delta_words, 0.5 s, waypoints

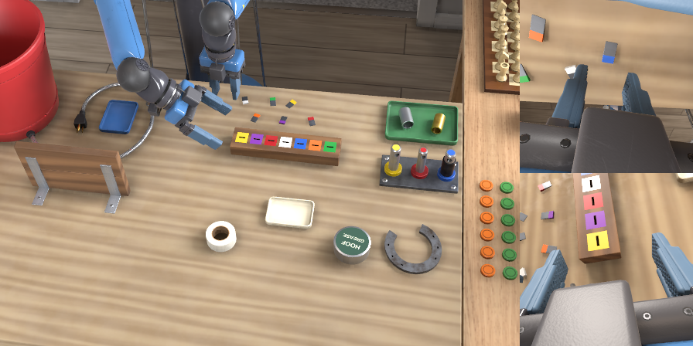R -157 1257 1127, 77 62 -14, -18 0 -98, 94. L -151 1293 1272, 0 100 0, -96 0 29, 40. Camera 1338, -4 79 62, 100 5 0

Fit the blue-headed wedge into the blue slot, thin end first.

R right 0 L left 1 down 35 close 15
